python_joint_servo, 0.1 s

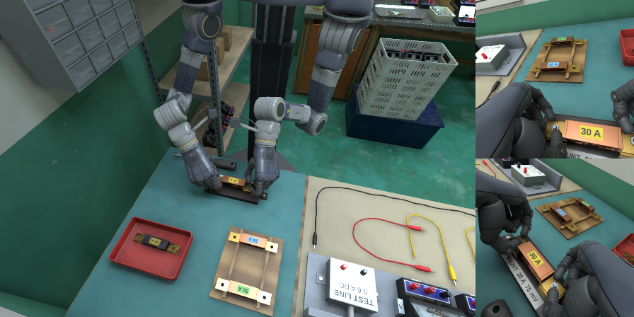R joints 40 29 -55 101 49 -80 3, 460 -60 36, -20 32 -93, 85 52 0, 4, tips 18 33 107, 18 61 108, 7 43 73, -10 41 65, -22 40 58. L joints -24 12 -10 111 -23 -88 67, 463 38 36, 20 -32 -93, -85 -52 0, 5, tips 17 -33 106, 18 -62 108, 6 -43 73, -10 -41 64, -22 -39 58. Torso joints 522. Base. Camera 847 106 633, -62 -17 -77, -25 97 0
right.servo_j([0.705, 0.509, -0.967, 1.766, 0.859, -1.394, 0.054])
right.gripper.move(0.004)
right.move_thumb(0.018, 0.033, 0.107)
right.move_index(0.018, 0.061, 0.108)
right.move_middle(0.007, 0.043, 0.073)
right.move_ring(-0.010, 0.041, 0.065)
right.move_little(-0.022, 0.040, 0.058)
left.servo_j([-0.417, 0.202, -0.177, 1.942, -0.409, -1.536, 1.163])
left.gripper.move(0.005)
left.move_thumb(0.017, -0.033, 0.106)
left.move_index(0.018, -0.062, 0.108)
left.move_middle(0.006, -0.043, 0.073)
left.move_ring(-0.010, -0.041, 0.064)
left.move_little(-0.022, -0.039, 0.058)
torso.move(0.522)
base.move(0.000, 0.000, 0.000)

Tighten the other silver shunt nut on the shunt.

right.servo_j([0.703, 0.508, -0.969, 1.768, 0.850, -1.393, 0.061])
right.gripper.move(0.000)
right.move_thumb(0.018, 0.038, 0.107)
right.move_index(0.018, 0.056, 0.108)
right.move_middle(0.007, 0.043, 0.074)
right.move_ring(-0.010, 0.040, 0.066)
right.move_little(-0.021, 0.039, 0.059)
left.servo_j([-0.414, 0.202, -0.176, 1.942, -0.404, -1.535, 1.156])
left.gripper.move(0.000)
left.move_thumb(0.018, -0.038, 0.107)
left.move_index(0.018, -0.057, 0.108)
left.move_middle(0.006, -0.044, 0.074)
left.move_ring(-0.010, -0.041, 0.066)
left.move_little(-0.021, -0.039, 0.059)
